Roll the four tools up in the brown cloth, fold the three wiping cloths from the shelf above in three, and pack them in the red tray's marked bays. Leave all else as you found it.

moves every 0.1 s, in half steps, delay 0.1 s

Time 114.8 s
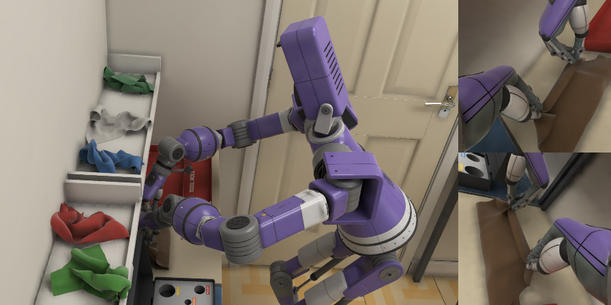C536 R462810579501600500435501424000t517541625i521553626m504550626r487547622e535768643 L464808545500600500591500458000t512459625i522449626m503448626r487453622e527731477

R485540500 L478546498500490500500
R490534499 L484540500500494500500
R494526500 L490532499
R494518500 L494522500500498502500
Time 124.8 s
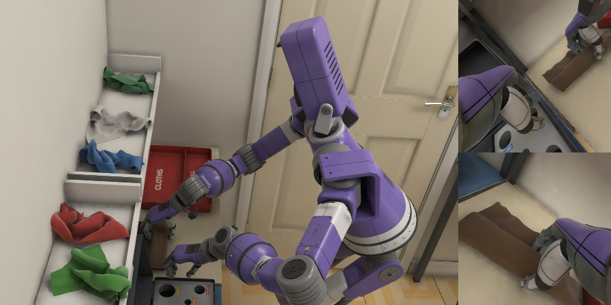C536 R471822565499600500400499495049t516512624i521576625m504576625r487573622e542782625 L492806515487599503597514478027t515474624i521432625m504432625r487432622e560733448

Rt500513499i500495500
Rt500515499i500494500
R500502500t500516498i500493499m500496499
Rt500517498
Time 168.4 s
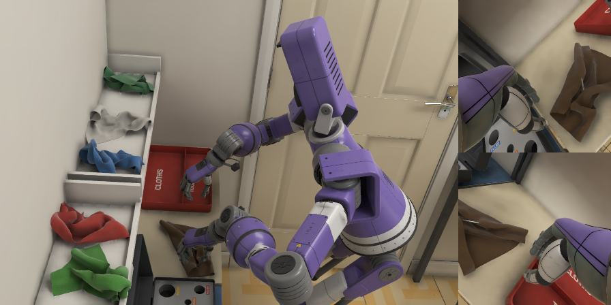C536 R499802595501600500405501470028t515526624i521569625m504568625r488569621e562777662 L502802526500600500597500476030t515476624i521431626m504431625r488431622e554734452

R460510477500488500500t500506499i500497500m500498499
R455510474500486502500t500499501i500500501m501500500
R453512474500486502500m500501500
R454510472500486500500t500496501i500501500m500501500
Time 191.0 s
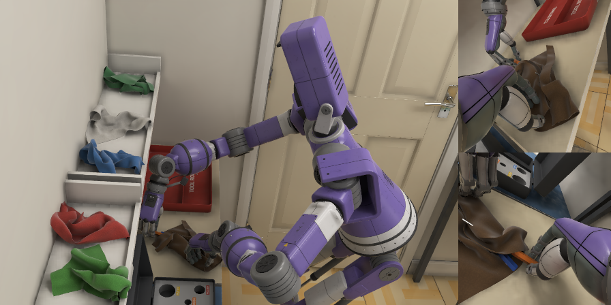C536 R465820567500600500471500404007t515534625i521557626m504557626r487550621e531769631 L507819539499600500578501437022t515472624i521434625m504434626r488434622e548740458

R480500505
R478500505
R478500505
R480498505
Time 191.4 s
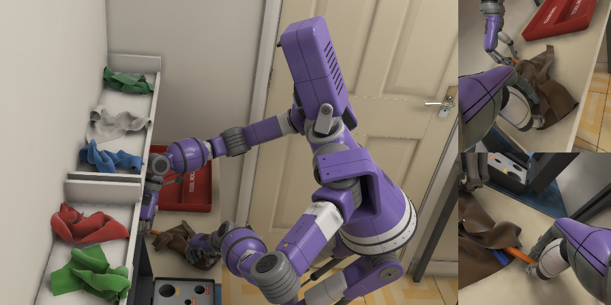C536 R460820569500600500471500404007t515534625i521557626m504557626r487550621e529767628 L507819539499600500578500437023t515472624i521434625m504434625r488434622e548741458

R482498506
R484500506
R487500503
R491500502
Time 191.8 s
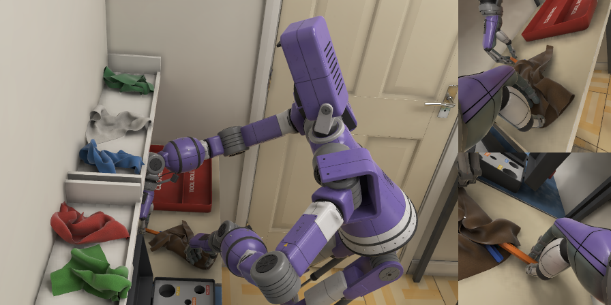C536 R457820570500600500471500404007t515534625i521557626m504557626r487550621e527764625 L507819539499600500578500437023t515472624i521434625m504434625r488434622e548741458

hold
Lm500500501
hold
hold
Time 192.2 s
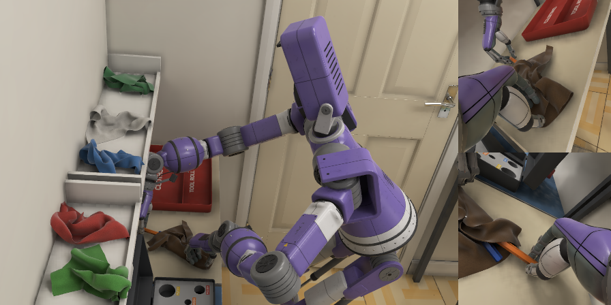C536 R456820570500600500471500404007t515534625i521557626m504557626r487550621e526764625 L507819539499600500578500437023t515472624i521434625m504434625r488434622e548741458

hold
R498500500
R496500501501500502500
R491498502
R486500507501502502500
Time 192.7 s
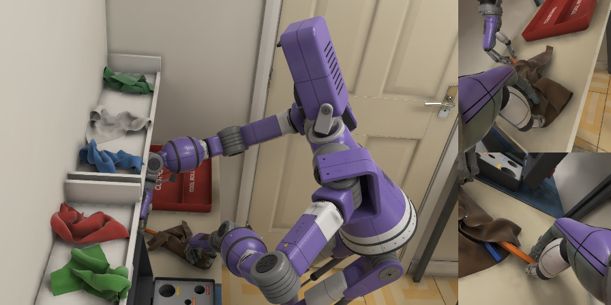C536 R456820570500600500471500404007t515534625i521557626m504557626r487550621e526764624 L507819539499600500578501437022t515472624i521434625m504434626r488434622e548741458

R482498508500504500500
R480500507500504500500t500517495
R477498509500506502500
R477498511501506502500
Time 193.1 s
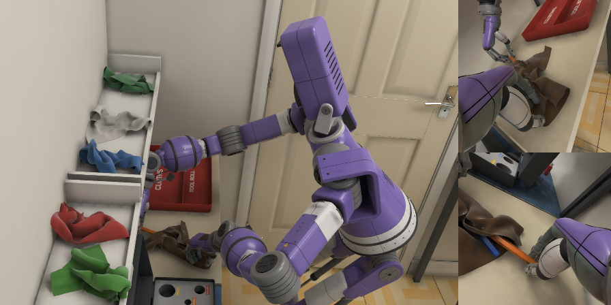C536 R453819571499600500469500405007t516535625i521557626m504556626r487550621e525762623 L507819539499600500578501437023t515472624i521434625m504434626r488434622e548741458

R478498513502506500500 Lm500501500
R477496511500508500500
R479496509500508500500
R481498510500508500500
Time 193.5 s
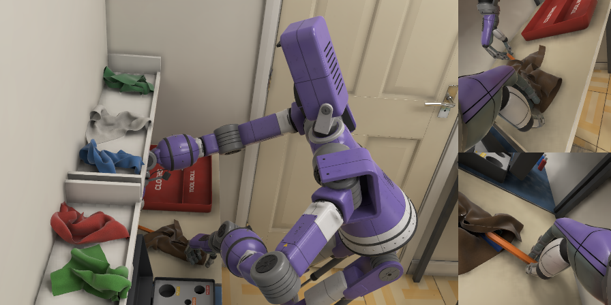C536 R448819573499600501465500407007t515535625i521557626m504557626r487550621e523759620 L508820539500600500578500437022t515472624i521434625m504434626r488434622e548741458

R481498512500508500500
R481498512500508500500
R481498512500508500500
R483498508500506500500
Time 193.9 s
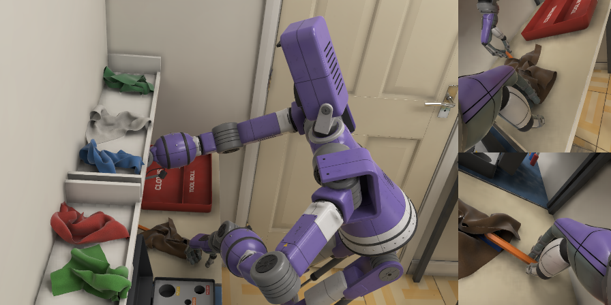C536 R444818576499600501459500409007t515535625i521557626m504557626r487550621e521755617 L508820539500600500578500438022t515472624i521434625m504434626r488434622e548741458

R486498507500506500500
R490498506
R493498504500502500500
hold
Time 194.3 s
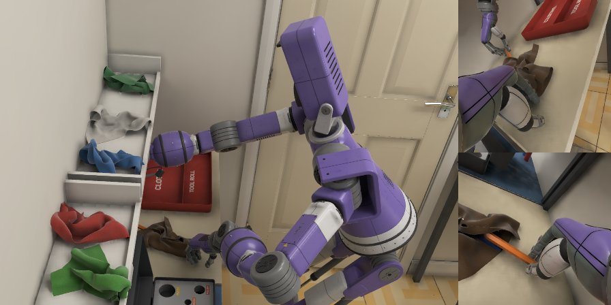C536 R441818577499600501456500410007t515535625i521557626m504557626r487550621e519752614 L508820539500600500578500438022t515472624i521434625m504434626r488434622e548741458

hold
hold
L497478495500498500500t500503500i500498500m500497499r500498500
L490454489500494500500t500504500i500497500r500497500
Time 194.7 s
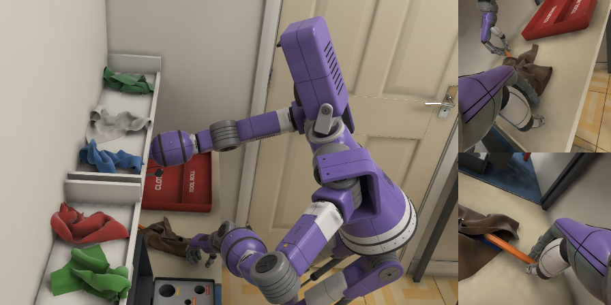C536 R441818578499600501455500410007t515535625i521557626m504557626r487550621e519750612 L508820539500600500578500438022t515472624i521434625m504434626r488434622e548741458

L481446485500492500500m500497500
L471452482500492500500
L464458480500492500500
L462466480500492500500
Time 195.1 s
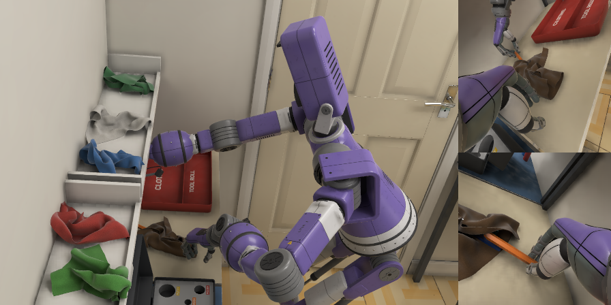C536 R441818578499600501455500410007t515535625i521557626m504557626r487550621e519750612 L504810536500600500581500441029t515475624i521431625m504431625r488431622e549735455

L476478488
L491492496
hold
hold
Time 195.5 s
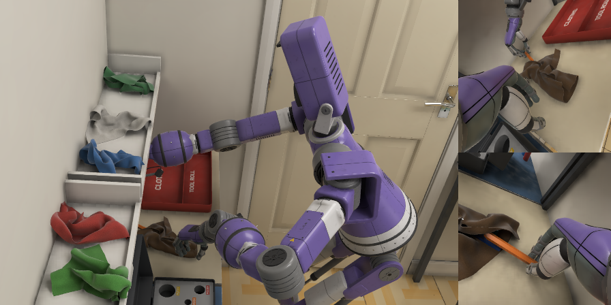C536 R441818578499600501455500410007t515535625i521557626m504557626r487550621e519750612 L499805533500600500583500444029t515476624i521431625m504431626r488431622e549732455

L500504508500502500500t500501500i500499500m500499500r500499500
L500508516500504500500
L498512524500508500500e477500517
L498516531500510500500
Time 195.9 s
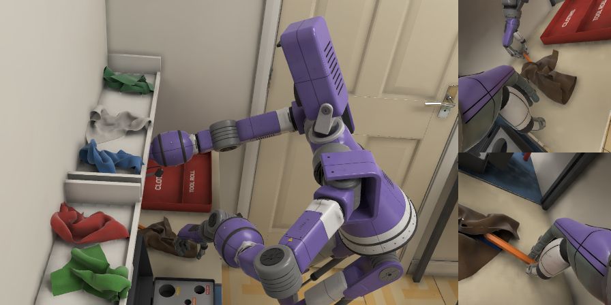C536 R441818578499600501455500410007t515535625i521557626m504557626r487550621e519750612 L499807536500600500582500443031t515476624i521430625m504430626r488430622e548733456

L499520537500514500500
L499524543500514500500
L499524543500514500500
L499528543500514500500
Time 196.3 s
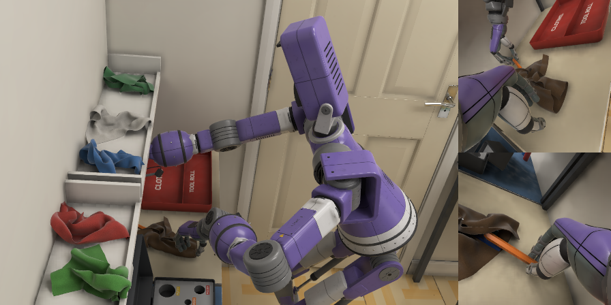C536 R441818578499600501455500410007t515535625i521557626m504557626r487550621e519750612 L499811543500600500576500435031t515476624i521430625m504430626r488430622e542735460

L500532533
L498534522500504500500
L499530512500502500500
L500522508
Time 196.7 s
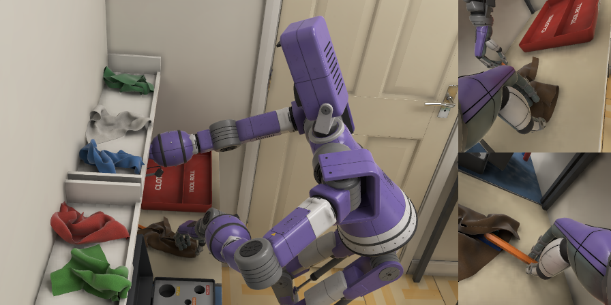C536 R441818578499600501455500410007t515535625i521557626m504557626r487550621e519750612 L499817549500600500572499431031t515476624i521430625m504430626r488430622e538739466

L501512502
hold
hold
hold
L500502500
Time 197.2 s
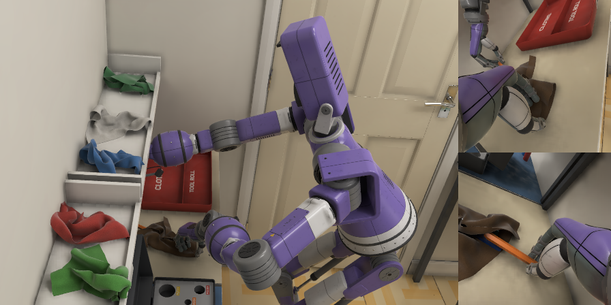C536 R441818578499600501455500410007t515535625i521557626m504557626r487550621e519750612 L499819550500600500572500431031t515476624i521430625m504430626r488430622e537741467

L500508500
L500512500
L500512500
L500500500
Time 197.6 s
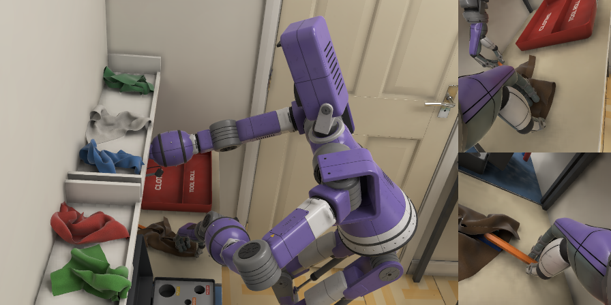C536 R441818578499600501455500410007t515535625i521557626m504557626r487550621e519750612 L498820550500600500572500431031t515476624i521430625m504430625r488431621e537742467

Lr500498500
L500500498r500498500
hold
hold
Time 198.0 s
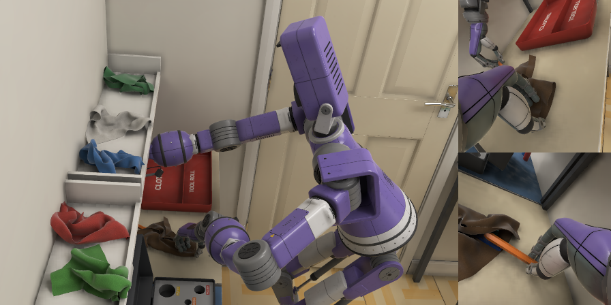C536 R441818578499600501455500410007t515535625i521557626m504557626r487550621e519750612 L499820550500600500572500431031t515476624i521430625m504430625r488430621e537742467

hold
L500496502500502500500
L501492504500504500500
L500488506500508500500
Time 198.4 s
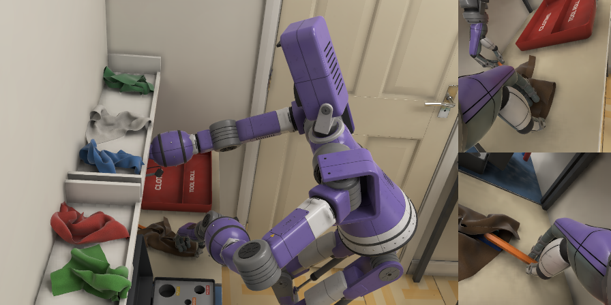C536 R441818578499600501455500410007t515535625i521557626m504557626r487550621e519750612 L499820550500600500572500430031t515476624i521430625m504430625r488429621e537742467

L500484508500510500500
L499484512500512500500
L498488514500514500500
L498492516500516500500
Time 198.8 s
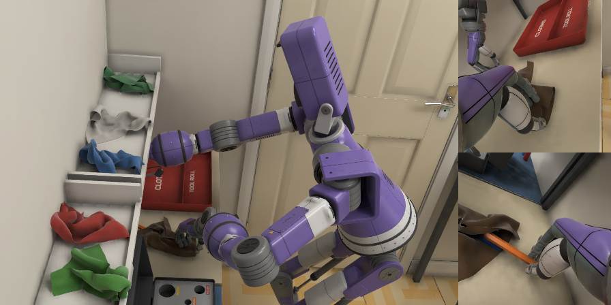C536 R441818578499600501455500410007t515535625i521557626m504557626r487550621e519750612 L499817552500600500566500425031t515476624i521430625m504430625r488429621e536739468

L498498516500516500500
L498500516500516500500
L500502516500516500500
L500500516500516500500
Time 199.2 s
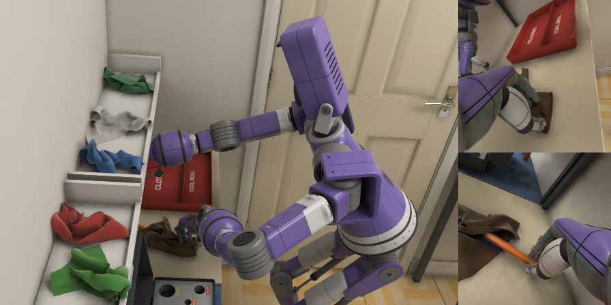C536 R441818578499600501455500410007t515535625i521557626m504557626r487550621e519750612 L498816555500600500557500418031t515476624i521430625m504430625r488429621e533736470

L500500516500516498500
L498500516500516498500
L497500518500516500500e479480524
Rt501518493i500489496 L500504516500514500500e482482522
